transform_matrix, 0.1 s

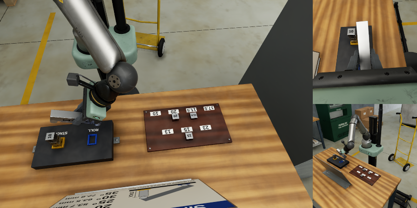R 547 18 939, 3 -72 -69, -100 -5 0, 25. Camera 855 223 1446, -54 7 -84, 12 99 1
matrix: 0.035 -0.999 0.031 0.547 -0.692 -0.046 -0.720 0.018 0.721 0.004 -0.693 0.939; gripper: 0.025

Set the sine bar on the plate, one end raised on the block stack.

matrix: 0.003 -1.000 0.003 0.562 -0.649 -0.004 -0.761 0.000 0.761 0.000 -0.649 0.941; gripper: 0.000
